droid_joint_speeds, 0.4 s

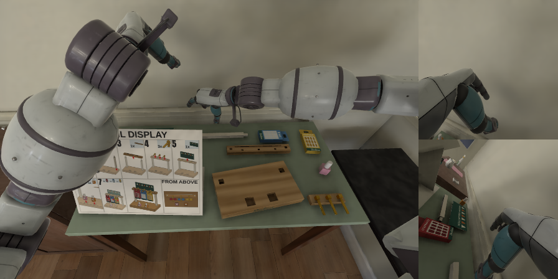R joints 92 66 -88 113 36 -24 30, 738 -228 918, 42 7 -91, 66 66 35, 74, tips 21 -6 153, 21 121 154, 8 54 93. L joints 74 17 -46 128 7 -89 87, 687 -110 1211, 48 -59 -65, -88 -30 -38, 35, tips 21 -15 153, 22 -87 154, 8 -55 93. Torso joints 473. Base. Camera 191 -30 1430, 60 -25 -76, -38 -92 0

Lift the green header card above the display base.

[-0.21, 0.06, 0.22, -0.06, 0.11, 0.07, 0.51, 0.38, 0.000, 0.000, 0.000, 0.000, 0.000, 0.000, 0.000, 0.000, 0.000, 0.00, 0.00, 0.00, 0.00, 0.00, 0.00, 0.00, 0.86, 0.000, -0.031, 0.000, 0.000, 0.006, 0.000, 0.000, 0.000, 0.000, 0.000, 0.000, 0.000, 0.000]
